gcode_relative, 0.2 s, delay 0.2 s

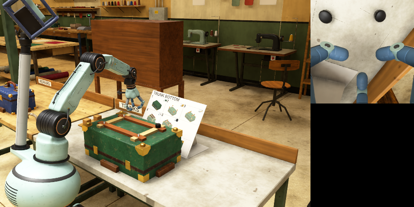R 610 123 124, 18 2 -98, 98 -5 18, 44, tips 0 -30 132, 26 15 133, -26 15 132. Base. Camera -726 -1255 774, 71 63 -31, 66 -75 -1

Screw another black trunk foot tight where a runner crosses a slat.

G91 G1 X1.9 Y3.2 Z-1.8 A-0.1 B0.3 C1.2 S43.9
